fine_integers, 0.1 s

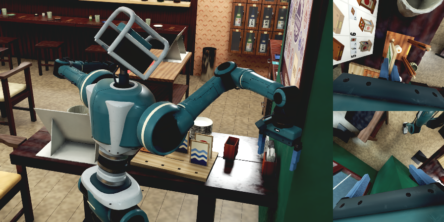R 257 -524 1202, 0 0 -100, 0 100 0, 110. L 317 596 986, 0 0 -100, 79 62 0, 3. Base. Camera -639 -1062 1800, 58 70 -41, 78 -63 3
25680,-52418,120192,-8,31385,-9,11000,31746,59624,98608,13698,28223,33,326,0,0,0

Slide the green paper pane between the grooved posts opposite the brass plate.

25680,-52418,120193,-7,31385,-13,11000,31745,59622,95308,13720,28212,58,0,-32,4,4
